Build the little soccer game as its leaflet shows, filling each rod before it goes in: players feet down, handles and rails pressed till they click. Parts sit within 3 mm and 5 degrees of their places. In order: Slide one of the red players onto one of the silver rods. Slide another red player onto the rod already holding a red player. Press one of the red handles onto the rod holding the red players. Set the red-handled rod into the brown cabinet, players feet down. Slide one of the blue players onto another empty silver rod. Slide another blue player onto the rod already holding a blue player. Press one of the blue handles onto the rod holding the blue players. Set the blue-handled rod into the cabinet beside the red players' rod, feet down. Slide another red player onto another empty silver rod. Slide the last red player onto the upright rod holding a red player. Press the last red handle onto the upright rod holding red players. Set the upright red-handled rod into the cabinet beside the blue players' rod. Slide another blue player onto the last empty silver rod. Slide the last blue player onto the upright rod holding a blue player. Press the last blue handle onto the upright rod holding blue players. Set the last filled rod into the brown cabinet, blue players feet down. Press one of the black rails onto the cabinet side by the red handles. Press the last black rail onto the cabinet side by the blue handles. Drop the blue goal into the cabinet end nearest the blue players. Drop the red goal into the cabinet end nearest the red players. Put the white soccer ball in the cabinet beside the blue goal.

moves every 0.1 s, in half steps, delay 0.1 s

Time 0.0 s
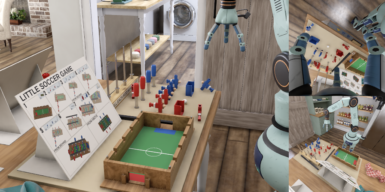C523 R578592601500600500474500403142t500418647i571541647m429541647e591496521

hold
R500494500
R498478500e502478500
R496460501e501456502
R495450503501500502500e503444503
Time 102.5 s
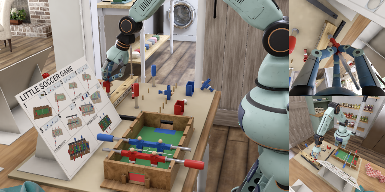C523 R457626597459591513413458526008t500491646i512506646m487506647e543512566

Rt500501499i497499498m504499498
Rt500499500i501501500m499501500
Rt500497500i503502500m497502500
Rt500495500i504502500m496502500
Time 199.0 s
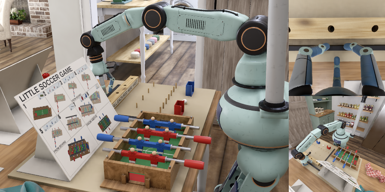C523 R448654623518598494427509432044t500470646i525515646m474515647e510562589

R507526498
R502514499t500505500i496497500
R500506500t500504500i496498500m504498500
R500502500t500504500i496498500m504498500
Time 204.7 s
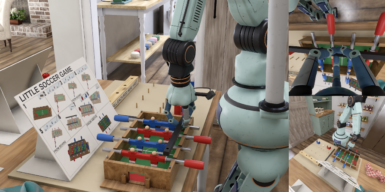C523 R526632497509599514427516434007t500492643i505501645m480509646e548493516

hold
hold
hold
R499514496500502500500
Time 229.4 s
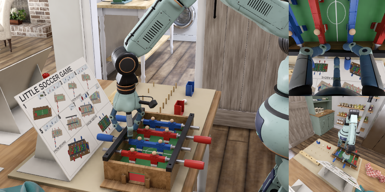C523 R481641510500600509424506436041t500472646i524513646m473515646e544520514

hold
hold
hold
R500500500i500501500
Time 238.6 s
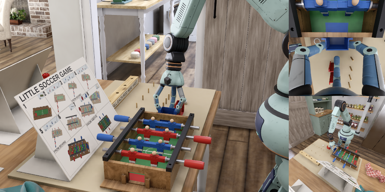C523 R519644557490596475430511571052t500462647i533520647m479512644e561507553

hold
R500506500
R500512500
R500518500
R500522500
R500520500
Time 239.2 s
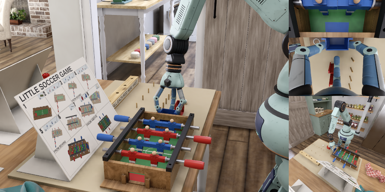C523 R519646557490596475430512571052t500462647i533520647m479512644e560508554

R500514500t500508498i492492498
Rt500503499i498497499
R500502500t500499500i501500500m499501500
Rt500496500i503501500m497502500
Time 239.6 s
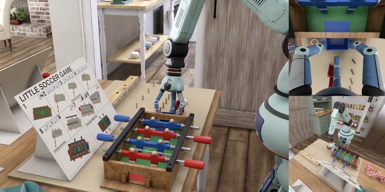C523 R519649557490596475430512571052t500462646i534521647m479512644e558511555

Rt500495500i504502500m495503500
Rt500488500i510505500m484509502
Rt500492500i508503500m484509503
Rt500496500i504501500m487508502
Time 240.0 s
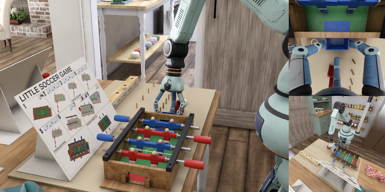C523 R519649557490596475430511571070t500453647i540524647m469518645e558511555

Ri500499500m493504501
hold
Rm498501500
hold
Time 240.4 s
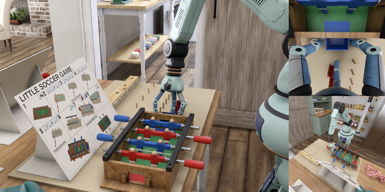C523 R519649557490596475430511571080t500452646i542524647m459524646e558511555

hold
R501492502
R502480507
R504466516
R507456522500502498500t500497500i502501500m497502500
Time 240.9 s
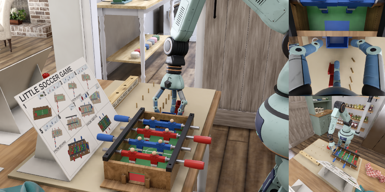C523 R519645559490596475430511571080t500452646i542524647m459524646e561508555

R505456530500510494500
R503462536501516488500
R502474540502520484500
R502486542503524480500
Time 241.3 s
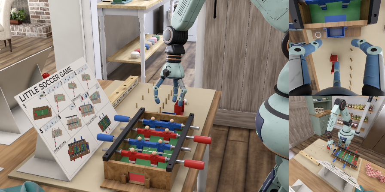C523 R520637566494597476439516578085t500449646i544525647m456526646e565504555

R501496544506526477500
R499504545510526476500
R499510545512526476500
R499514543515526475500
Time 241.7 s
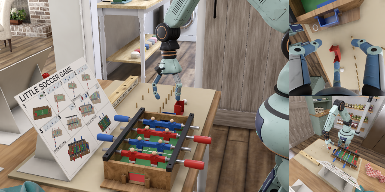C523 R521637575506598481456519588086t500449646i544525647m456526646e563507557

R500516539517524475500
R502520533516522477500
R502516523513516483500
R500510515509510488500
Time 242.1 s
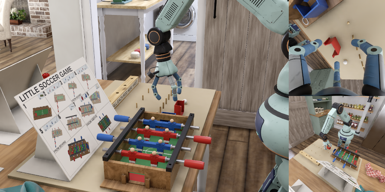C523 R521641583520597489476515596086t500449646i544525647m456526646e558513560

R500506506
R501502502502502499500
hold
R500500500
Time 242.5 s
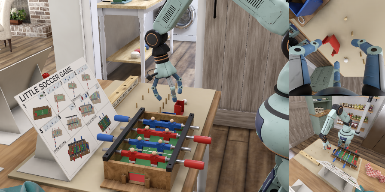C523 R522642585524597492480513597086t500449646i544525647m456526646e556516560

R500502500
R502512499
R505522497500498498500
R509534496
R511540497t500506500i495497500m505497500
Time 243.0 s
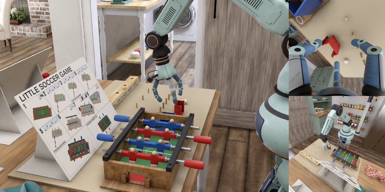C523 R522645584524597492479513597086t500449646i544525647m456526646e555518561

R511536499t500512500i490494500m510494500
R506524500t500512500i490494500m510494500
R502512499t500512500i489494500m510494500
Rt500502500i497498499m503498500
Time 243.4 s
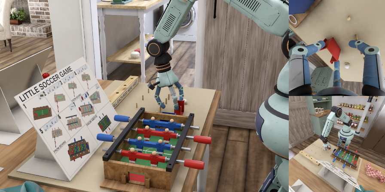C523 R524651584525597492479513597067t500459647i536521647m464521646e553521562

Rt500504499i494497498m506496499
Rt500507498i492496497m510493497
Rt500508498i492495498m511492497
Rt500510498i492495498m512491497
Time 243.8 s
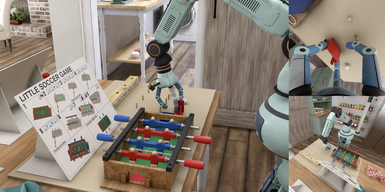C523 R524652584524597492479513597058t500462646i529517645m466521646e553521562

Rt500510498m511490497
hold
R500500500m510489497
R500492500
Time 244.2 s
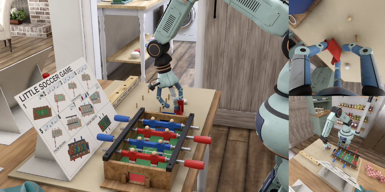C523 R524652584525597492479513597051t500463646i521512643m468522646e553521562

R500480500
R500464500m508488497
R499450498500498500500
R497444489500494500500
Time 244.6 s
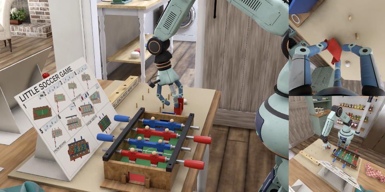C523 R524646584524597493479513597050t500463646i521512643m469522646e556516560

R491446477500490500500
R485454461500486500500m508487497
R480460449500482500500
R477464443498478500500
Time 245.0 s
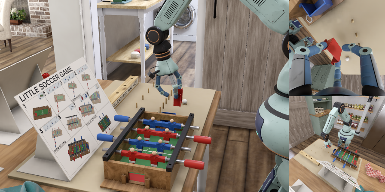C523 R522635578524597495470512595050t500463646i521512643m469521646e559509553

R478470439499476498500
R477474436499476498500m507487497
R475476434498474500500
R475478434498474500500
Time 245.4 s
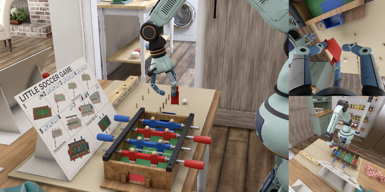C523 R518629566526597499456513589050t500462646i521512643m468521646e559506546

R478480433498476500500
R478482433498476500500
R477484434498476500500
R475486434498474500500
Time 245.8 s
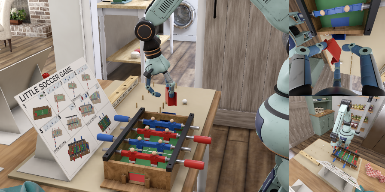C523 R513625551526597503440514579051t500462646i521512643m468521646e558504537

R478486433498474501500
R478488433498476501500
R478488433498476500500
R478490433498476500500
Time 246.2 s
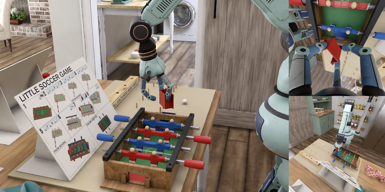C523 R508622537525597507426514566051t500462646i521512643m468521646e558503529

R478490431500476502500m507486497
R478492431500476502500
R478492431498476501500
R478494433498478501500
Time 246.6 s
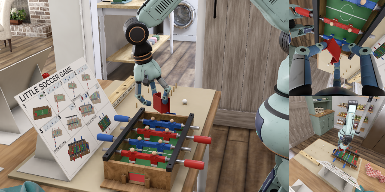C523 R503619522523597511415514551051t500462647i521512643m467520646e557504520

R478496433500478500500
R478496431500478502500
R478496431500478502500
R479498429500478502500
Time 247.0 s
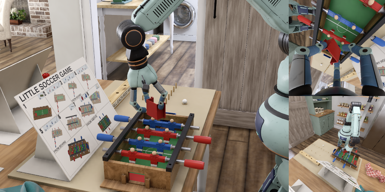C523 R498618507520597514408513536051t500462647i521512643m466520646e555506512

R478500431500480502500
R478500431497480503500
R480502431497480503500
R480504431499480504500
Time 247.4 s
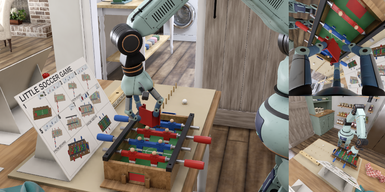C523 R494618491516597517403512520051t500462647i521512643m466519646e553510504

R479506429500480502500
R480506431500482502500
R481510429499482504500
R482514432499482504500
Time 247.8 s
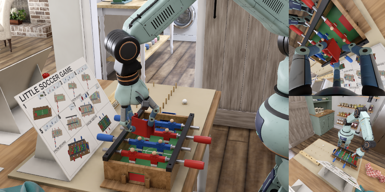C523 R489619476512598519401511506051t500462647i521512643m466519646e552515496

R484516434499482504500m510488497
R484520432499484504500
R486526434500484502500
R488536443500484500500
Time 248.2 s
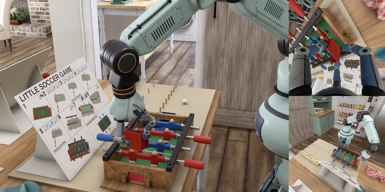C523 R485623459506598520401508491051t500462647i521512643m466520647e549526485

R492544450502486500500
R499552463503488497500
R504554476503490495500
R506546491503494497500
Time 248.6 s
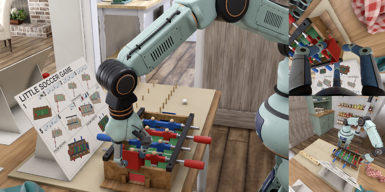C523 R485633450507597522402511482051t500462647i521512643m466520647e547538478

R506530500503496497500
hold
R500504500
hold
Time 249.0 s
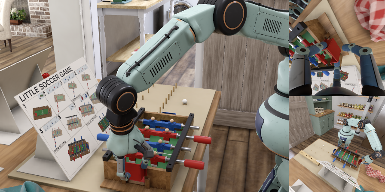C523 R485638449508597524403513479051t500462647i521512643m466520647e546540477

hold
R505504505498498501500
R508508510496496501500
R506508508
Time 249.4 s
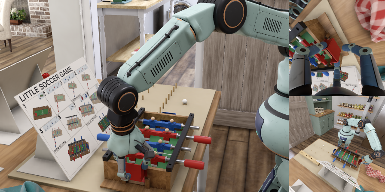C523 R486640450507597523403512478051t500462647i521512643m466520647e546539478

R501508502
R500510500
R500514500
R500514502
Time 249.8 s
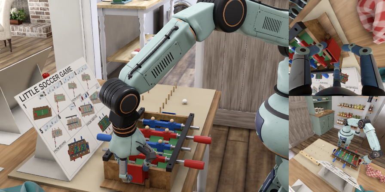C523 R486642451507597522403512477051t500462647i521512643m466520647e546539478

R500514500
R500510500
hold
hold
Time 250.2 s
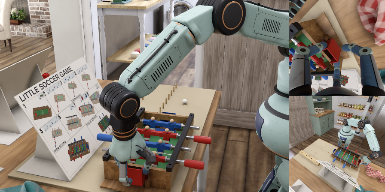C523 R486644451507597522403512477051t500462647i521512643m466520647e546541478

hold
R500504500
R500510500
R500518500
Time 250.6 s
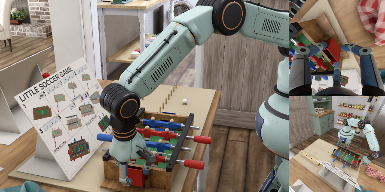C523 R486645451507597522403512477051t500462647i521512643m466520647e545541478

R502524500
R501520502
R500514502t500508498m508492497
Rt500502499m503497499
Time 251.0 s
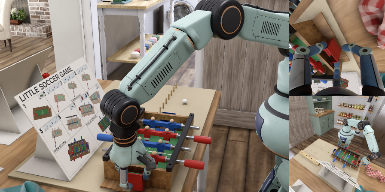C523 R486649451507597522403512477051t500462646i521512643m466520647e545543478

Rt500499500i501501500m499500500
Rt500497500i503502500m497501500
Rt500495500i505503500m495502500
Rt500488500i517510502m490505500
